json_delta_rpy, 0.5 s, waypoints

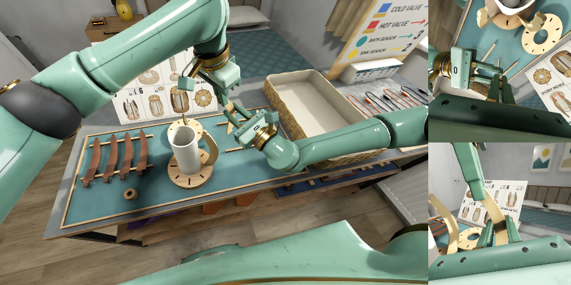R 509 -152 169, 91 42 1, 41 -87 27, 26. L 496 -118 228, 9 -23 -97, 90 43 -1, 5. Base. Camera 161 -17 522, 56 -13 -82, -23 -97 0

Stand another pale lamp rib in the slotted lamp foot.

{"right": {"position": {"x": -1.1, "y": -0.8, "z": -0.1}, "rotation": {"roll": 0.1, "pitch": 0.0, "yaw": 0.0}, "grip": 0.41}, "left": {"position": {"x": 0.2, "y": 0.2, "z": -0.1}, "rotation": {"roll": 0.0, "pitch": -0.2, "yaw": 0.0}, "grip": 0.00}}
